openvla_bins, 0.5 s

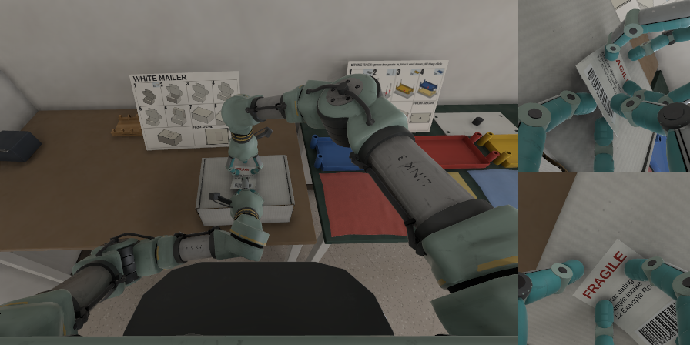R -46 -18 755, 0 56 83, 5 83 -56, 42, tips 0 -29 146, 26 15 147, -25 15 147. L -39 52 690, -6 -38 92, -4 -92 -38, 16, tips 0 16 146, 14 -8 146, -13 -8 146. Base. Head 0 52. Camera 721, 0 -61 -79

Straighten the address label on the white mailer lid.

128 128 128 128 128 128 76 128 128 128 128 128 128 128 128 128 123 127 130 128 137 141 28 128 128 128 128 128 128 128 128 128 128 128 128 128 128
